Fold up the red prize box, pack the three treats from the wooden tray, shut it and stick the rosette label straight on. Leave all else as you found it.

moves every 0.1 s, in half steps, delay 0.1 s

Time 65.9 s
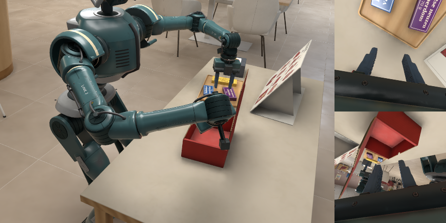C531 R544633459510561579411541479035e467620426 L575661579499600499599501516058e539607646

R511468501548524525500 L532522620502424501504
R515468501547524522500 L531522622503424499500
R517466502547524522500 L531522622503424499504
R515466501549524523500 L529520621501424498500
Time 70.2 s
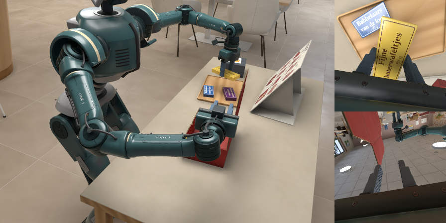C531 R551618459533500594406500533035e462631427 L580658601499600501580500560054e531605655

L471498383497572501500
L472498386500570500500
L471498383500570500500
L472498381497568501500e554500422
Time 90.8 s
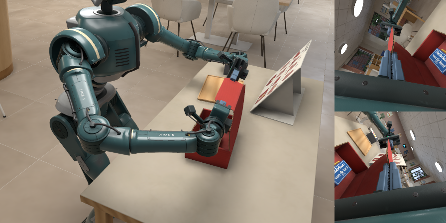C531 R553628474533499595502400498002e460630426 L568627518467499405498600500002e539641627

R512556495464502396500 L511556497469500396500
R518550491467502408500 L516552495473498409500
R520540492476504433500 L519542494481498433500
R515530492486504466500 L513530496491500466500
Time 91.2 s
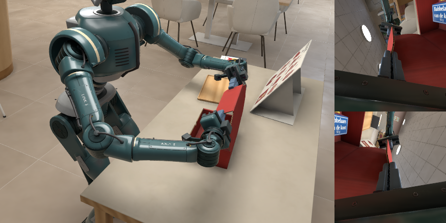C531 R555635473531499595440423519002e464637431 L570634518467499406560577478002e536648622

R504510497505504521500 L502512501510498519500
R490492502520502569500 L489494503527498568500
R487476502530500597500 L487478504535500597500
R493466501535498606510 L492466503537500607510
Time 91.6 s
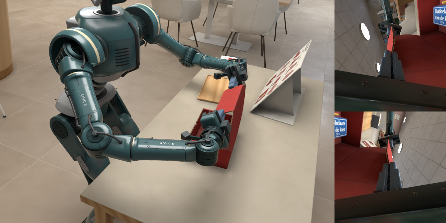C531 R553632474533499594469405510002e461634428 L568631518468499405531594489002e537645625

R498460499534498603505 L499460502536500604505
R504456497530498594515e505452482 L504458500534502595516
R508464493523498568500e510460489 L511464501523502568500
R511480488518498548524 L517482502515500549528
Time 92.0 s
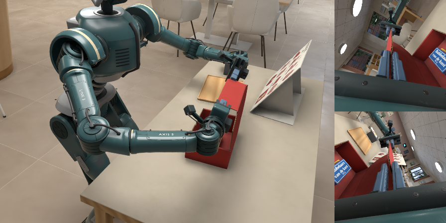C531 R554624473533500594528405490014e460628425 L569623518467500405472595510010e540638628

R520498483517498550500 L524496501516500551500
R527506483521500563522 L532506499523500564525
R533518484525500577500 L537518494526500575500
R538530484527500582521 L539530491527500582522
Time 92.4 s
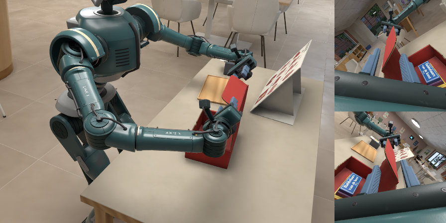C531 R559625469533499594569432475049e467623427 L575624518467500405430568524049e544633626

R539546486527498582500 L540544489527500582500
R538556488527498582520 L539556486528500580520
R536558492524500571500 L532558485525498569500
R530552495518500557500 L525554486520498556500
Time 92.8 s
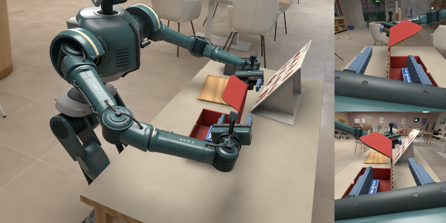C531 R567635467533499595594487468078e477623434 L583634515467500405406514532078e547633619

R516532499510500532500 L514532491510500532500
R506512501 L505512496
hold
hold
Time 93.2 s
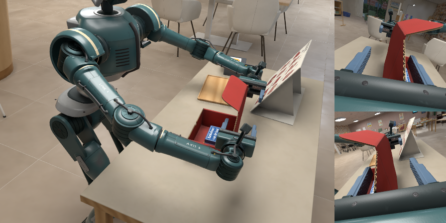C531 R569639466533500594594502467078e481624438 L585638514467500406406498533078e547633616

R509500496497502496500 L511500497500500496500
R517500493497502492510 L518500491499502493510
R515498501 L514500487498502495500
R508500511501500498514 L502500488499500497519
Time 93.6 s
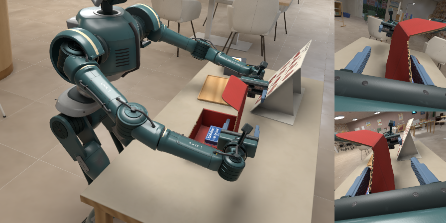C531 R572639466533500594594498467088e484624440 L588638512466500406406502534087e549633613

R496500516 L488500489
R486500518500500500509 L476500494500500500509
R475500518 L466502500
R466498525500500500505 L457502500500500500505
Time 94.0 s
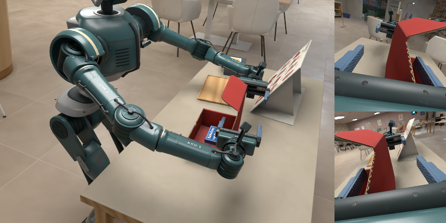C531 R569640469534500594594498466105e479625436 L584638512466500406406502534105e548633615

R465498533 L452502497
R466498539 L448502491
R471498546 L450500483
R478498547 L453502478
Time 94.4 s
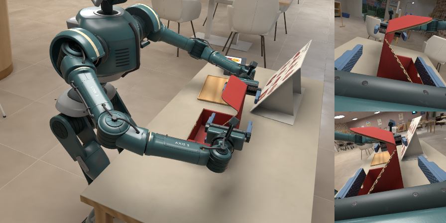C531 R562640476534500594594498466110e470627430 L574638511467501406406502533110e545635621

R486498549 L458502472
R493498548 L465502468
R500500543 L471500465
R506496537502500505500 L479498467502500505500
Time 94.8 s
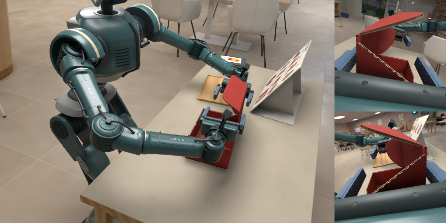C531 R560639485534500594594498466110e468628429 L566638504467501406406502533110e545636620

R508482520508500527500e510480498 L495482479508500527500
R510464503518500552500e513464493 L508462493518500552500
R513452493524500567500 L517450498524498567500
R517450493526500572500 L519448494526498572500
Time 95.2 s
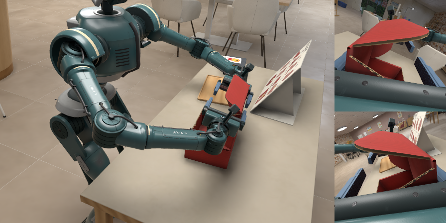C531 R562633487534499594589532468110e470622428 L567632502467500406411469532110e548631619

R523452491524498571500 L523452491526500572500
R524458492524498571500 L524460492524500571500
R526470493524500567500 L525472491522500566500
R523482494520500558500 L523482490520498558500
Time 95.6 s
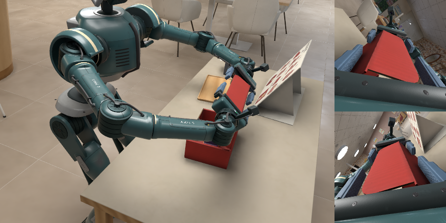C531 R567624485534500594561576478110e474614429 L572623500466500406439424522110e551622616

R515492497511500535500 L514490494512500533500
L504498497504500513500
R502500501502500501500
hold
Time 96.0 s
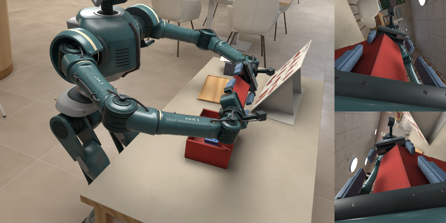C531 R569623485534500594548586483110e476612430 L574622499467500406452414517110e552620615

hold
hold
R500500504501500503500 L500500496499500502500
R504506505 L501504494501500503500
R507536504499500497500 L504534493499500497500
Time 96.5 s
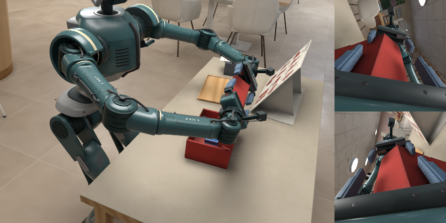C531 R569623485534500594547587483110e477612430 L574622499467500406453414517110e552620614

R508566502498500487488 L505566496495500488488
R508562502495500484500 L505564496493500483500
R504536505495500484477 L502536496493500483478
R500520504497500489500 L499520497
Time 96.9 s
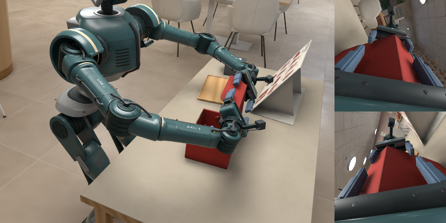C531 R571633485534500594554582481094e479618433 L575632498466500406446418519094e551626612

R499518502498500495480 L499520497500500496480
R502512501
R503508504501500498483 L500508496500498500483
R503504506 L499506493
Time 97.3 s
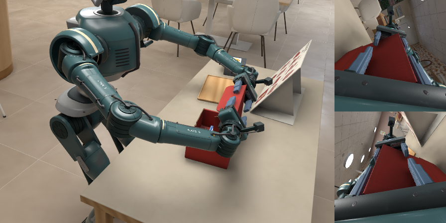C531 R571635485533500594557580480065e479620434 L575634498466500406443420520066e551627612

R503504508 L497504492
R503506511 L497506489501500498500
R504506513 L497506489
R504506513500500500500 L498506487
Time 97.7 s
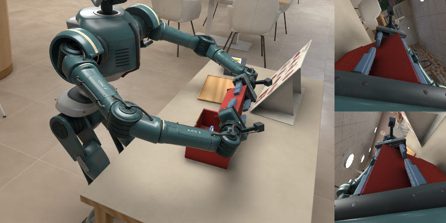C531 R571636486534500594557580480059e479620434 L574634497466500406443420520059e551627611

R504506513
L497506489
hold
R500506513500500496500 L494508490497500496500
R488510519496500482500 L480510494493500483500
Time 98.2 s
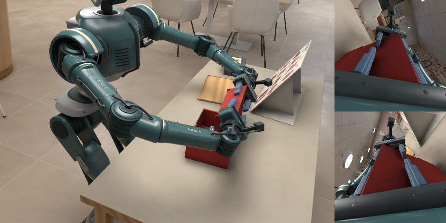C531 R571636486534501594556580479059e479619434 L574634497466500406443420520059e551627611

R472514524491498466500 L466516500489500465500
R456524529484500449500 L449526507484500449500
R445532532481500436500 L438534510479500437500
R441540535478498430500 L434544510475502431500
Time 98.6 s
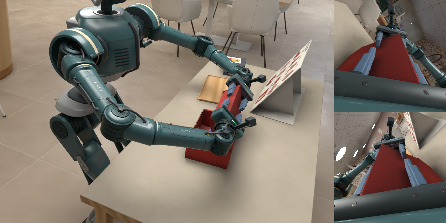C531 R564638488535501594576559471059e470623429 L567637500467501406424441526060e548631618

R444548534477498427500 L436550510474502428500
R450552530479498428500 L442554508474502430500
R456552529479498433500 L450554505474502432500
R466548525481498441500e477536506 L458550503479502441500
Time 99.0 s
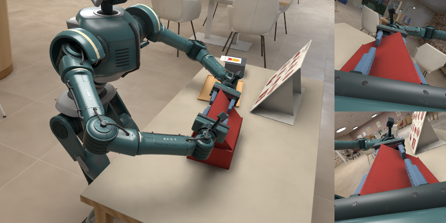C531 R552648492534501594593509466059e461632427 L556647504467501406406491533059e541641624

R475540523485498451500e485530508 L466542500482500452500
R486524518492500471500e492520507 L478526495490500472500
R495508513499500488500
hold
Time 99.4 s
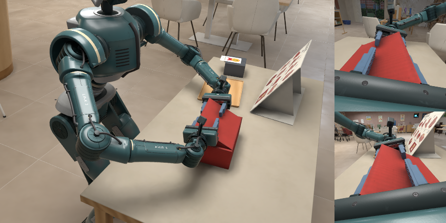C531 R548655494534500594592480467059e458636428 L551654506467501406408520533059e537645625

hold
R499502502501500498503 L498502499498500499503
R494504490498500499507 L502504510500502500507
R487508473491500504500 L507508526508500497500
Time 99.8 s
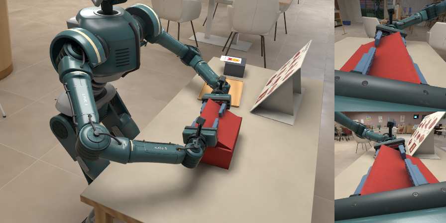C531 R547656494534500594592479467066e457636428 L551654506466501406408521533066e537646625

R482510461484500510513 L510510541519498499512
R476512467478502520500 L502514544530498502500
R474514480476504528515 L493516535537498508514
R476516490475504530500 L489518526540496510500
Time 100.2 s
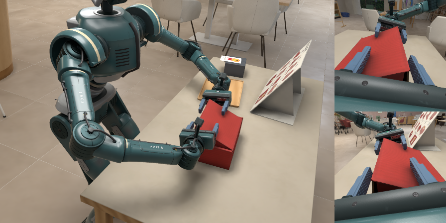C531 R543658488534515593594486468083e453628423 L552656513467515407408515535084e539636633

R479518496476504528500 L489520517538496509500
R489520499478504525500 L491520509534496504500
R496520500479504518500 L494520503529496501500
R499516502485502510500 L499518502518498500500
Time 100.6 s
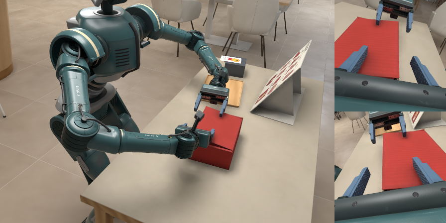C531 R540661487532536588594498466090e453620420 L550660516469537412406502534090e543626634

R500512500493500505500 L500514500509500500500
R502510501 L500510500
L500508500
R500504500
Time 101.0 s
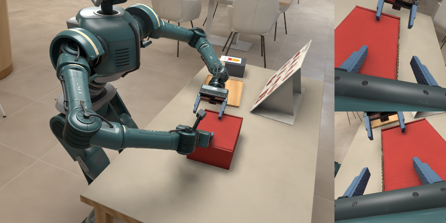C531 R540664487531542586594500466090e454619420 L550662516470542414406501533090e543625633

hold
hold
R486468493491500504493 L496480507
R473436486483500507480 L494456515503500499494
R472436488476500508500 L498440517498498490500
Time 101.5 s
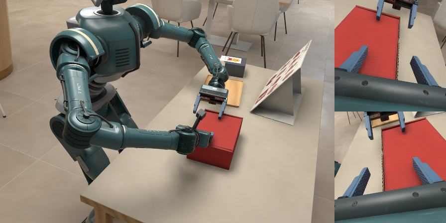C531 R538659486530545584594500466083e451613418 L549660517470542415406500533090e543622635

R478466491469500511478 L502446517498496483491
R485482490466500514500 L510456515497494476500
R488486489466500514481 L513464514497494471493
R487488491467498512500 L512470511495494470500
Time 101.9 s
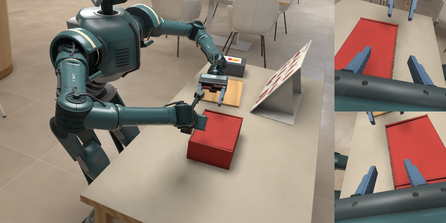C531 R534652483526565571594500466052e451601417 L550649521479545413406515530073e541616641

R485488490467498512481 L512472511497494471493
R485488490464500513500 L512474511497494471500
R486488488464500513482 L514474512495494470493
R488488489464500513500e523444517 L514474512497494471500
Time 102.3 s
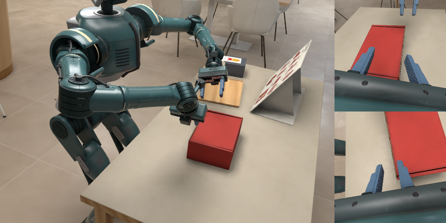C531 R531649481519583553594500466024e454591419 L553644523493546411410535525059e539611645

R486488488467500512480 L515472510497494471493
R486486488467500512500 L512472511497494471500
R486486488468500513500 L511474510496494473500
R492490494478500507500 L508484506498496483500
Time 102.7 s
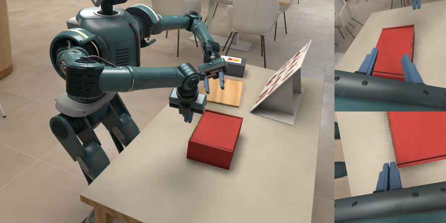C531 R528646479511594531594500466000e459581423 L556638525507543410418554520050e536608649

hold
hold
hold
R500500500
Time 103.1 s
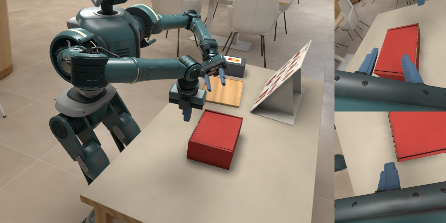C531 R527645478509596525594499466000e460580424 L557636526510542410421559519050e536608649

L500500500 B499504501
B497510504
B495518506
B494525508
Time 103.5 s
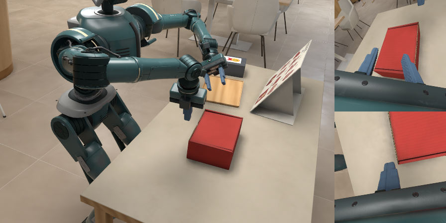C531 R528645483509596525594500467000e462580428 L557636531511542410421558518050e536608654

B492530510
B491532512
B491533512
B491533511
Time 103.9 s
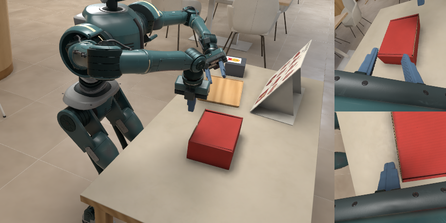C531 R533645499508596525595500470000e468580442 L560636548514542410420558515050e535608670

B492531511
B493528510
B494522508
B496515505
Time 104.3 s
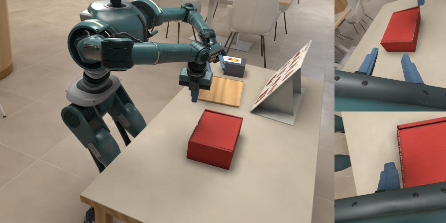C531 R536645514508596525596500472000e473580455 L563636564516542411420558513050e533608685

B498507503
hold
hold
hold
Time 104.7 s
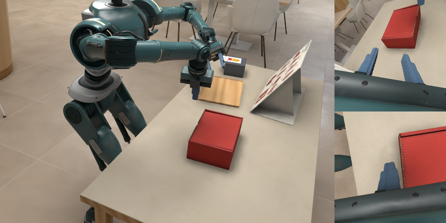C531 R537645516508596525596500473000e474580457 L563636566517542411420558513050e533608687

hold
L502500510501500498500
L507504551498498490500
R500500500500502500500 L513506597499496481500
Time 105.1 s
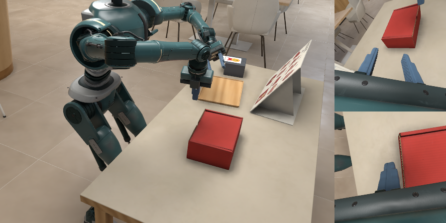C531 R537645516508596525596500473000e474580457 L563637570518542411421561512050e529608690

L516506612498496478500
L514506602499496479500
R498500499500502500500 L515508596499498479497
L513508600499498479500
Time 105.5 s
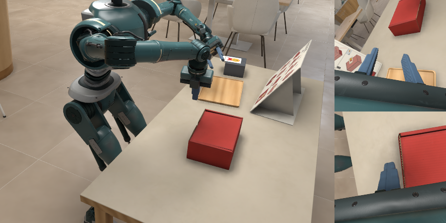C531 R537645516508596525596500472000e474580457 L566638593526537411431572510048e510603702

Re500500500 L513508604499498479500e418484527
R500500500500502500500 L514508611498498478500
L516508621497498476500
R500500500499502502500 L516510628498496474500
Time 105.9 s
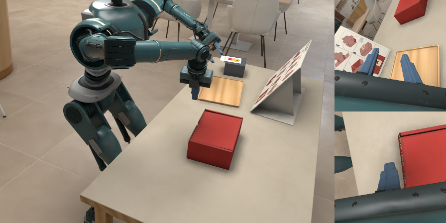C531 R537645516508596525596500470000e473580457 L569640616533531411443582507047e492601707

R500500500e504500502 L516508630499496472500e433516508
R500500500500502500500e500500500 L516508630500496473500e445522505
Re498498499 L516508630500498475497e464522504
R500500500500502500500 L517512631498498474500e478522500
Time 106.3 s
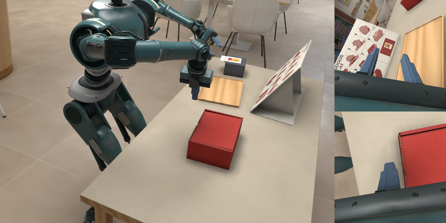C531 R536645516508596525595500469000e474580457 L572641644541523412460591505047e480605708

R499500502500502500500 L518516629498496474494e494522499
R499500502500502500500 L518526625498496474500e514524498
R500500500500502500500 L521538619499496472488e533526497
L520540592500496478500
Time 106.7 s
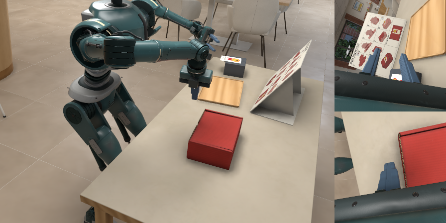C531 R536645516509596525595500468000e473580457 L576647671547512413479598502035e483610708

R500502500500502500500 L513530552500498487500
R498500499 L509520525499500493500
L506518519500498496500
L506518519500498496500
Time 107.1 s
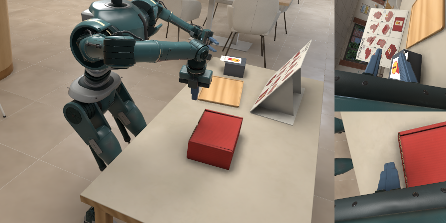C531 R536645516509596525594500467000e473580457 L578652680549508413486599501035e489612707

L506518519501500494500
L508518520501500494500e532492494
L505516521500498496500e536490496
L503514524500498496500e547474493
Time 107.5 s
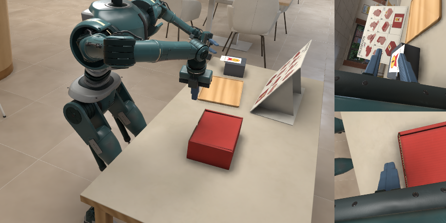C531 R536645516509596525594500467000e473579457 L580655684550505413491600501035e495611706

L507518522501500494495e571468485
R500500500499502502500 L519530512500500491500
L530542507499498488500
R500498500500502500500 L534546504499498488500
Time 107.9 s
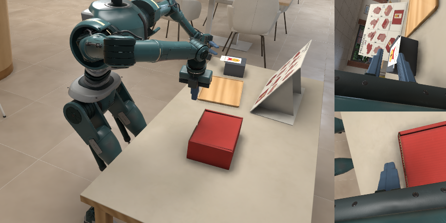C531 R536645516508597524594500466000e473579457 L583661688551502414497600500030e514608700

L522532500499498493500
R500500500
hold
hold
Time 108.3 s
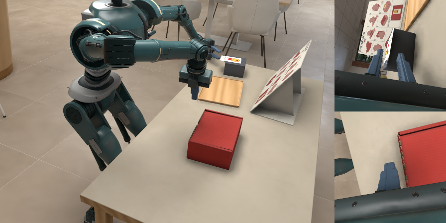C531 R536645516509597524594500466000e473579457 L586665688552500414500600500030e521613696

L510502485500500500495
L519502467500500500490
L525500457e492496507
L522498462
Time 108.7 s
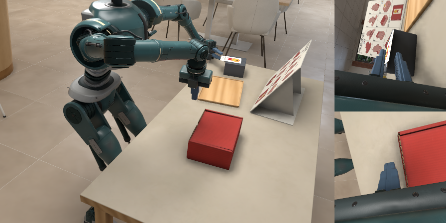C531 R536645516509597524594500466000e473579457 L590665682552500414500600500020e520612696

L514500478
hold
hold
L499500502500500500488
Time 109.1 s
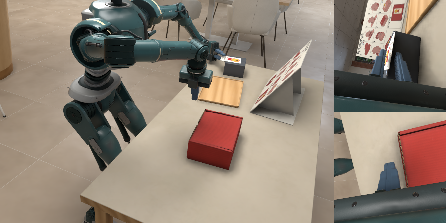C531 R536645516509597524594500466000e473579457 L591665679552500414500600500020e520611697

hold
hold
hold
L500500500500500500494
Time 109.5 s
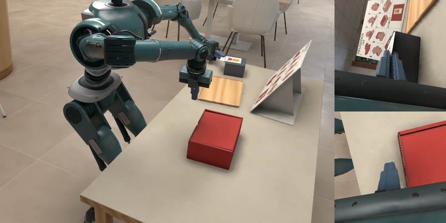C531 R536645516509597524594500466000e473579457 L591665679552500414500600500006e520611697

hold
hold
hold
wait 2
L500492500
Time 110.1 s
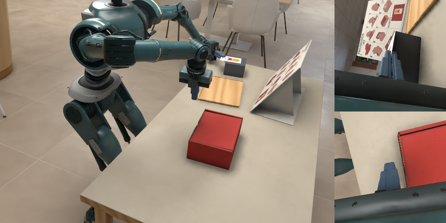C531 R536645516509597524594500466000e473579457 L591665679552499414501600500000e520611697

L500480500
L500454500
L500432500
L500418500
